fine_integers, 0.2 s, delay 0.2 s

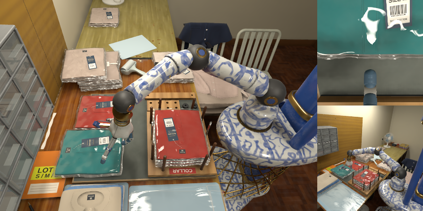R 677 68 92, 14 -1 -99, -54 -84 -7, 142, tips 0 -111 126, 97 56 127, -13 8 147. Base. Camera 609 549 856, -12 -66 -74, -99 11 5
67707,6789,9231,-29750,8898,-2139,14210,0,-11130,12630,9728,5649,12680,-1276,761,14695,0,0,0

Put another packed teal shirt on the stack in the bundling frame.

67465,7514,7196,-29426,10584,-1078,14170,0,-11139,12620,9740,5649,12671,-1308,798,14721,2,-1,0
